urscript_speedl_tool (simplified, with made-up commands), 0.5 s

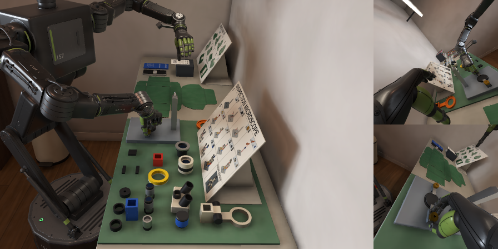R -121 721 1057, -1 100 0, 24 0 97, 23, tips 15 29 123, 23 68 125, 6 67 124, -10 40 65, -21 39 59. L 5 503 1376, 10 87 -49, -18 50 85, 96, tips 15 12 123, 21 -106 124, 4 -106 125, -13 -107 122, -28 -104 102. Base. Camera 778, 3 54 84, 100 -6 0

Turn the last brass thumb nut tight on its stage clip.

right: speedl(in_tool([0.000, 0.001, 0.000, -0.01, 0.00, -0.41]), a=5)
right: rq_move(180)
right: set_thumb([-0.002, -0.012, 0.003])
right: set_index([0.001, -0.001, 0.001])
right: set_middle([0.000, 0.002, 0.002])
right: set_ring([0.000, 0.000, 0.002])
right: set_little([0.000, 0.000, 0.000])
left: speedl(in_tool([0.000, 0.000, 0.000, 0.00, 0.00, 0.00]), a=5)
left: rq_move(0)
left: set_thumb([0.000, 0.000, 0.000])
left: set_index([0.000, 0.000, 0.000])
left: set_middle([0.000, 0.000, 0.000])
left: set_ring([0.000, 0.000, 0.000])
left: set_little([0.000, 0.000, 0.000])
set_base([0.000, 0.000, 0.000])
